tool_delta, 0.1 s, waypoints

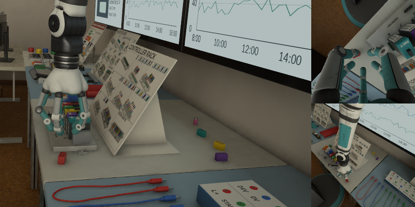R -201 297 892, 0 100 0, 98 0 21, 46, tips 0 -31 147, 29 -9 146, 18 25 146, -18 25 147, -30 -9 146. Base. Camera 1160, 2 24 97, 100 -9 0

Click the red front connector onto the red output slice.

R465498528500499519499t500500500i500500500m500500500r500500500l501500500 B500500500
